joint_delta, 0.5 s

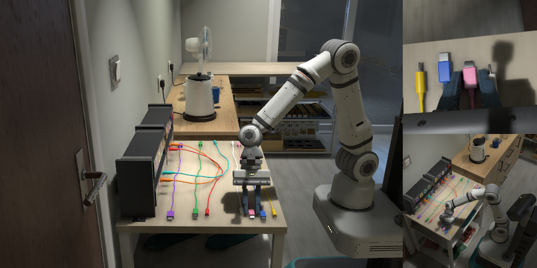R joints -16 14 121 43 44 -102, 470 223 16, 2 49 -87, 100 -6 -1, 23. Torso joints 275. Base. Camera 637 1154 624, -2 -93 -36, -100 2 -1

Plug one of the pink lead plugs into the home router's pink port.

R499496500499499507477
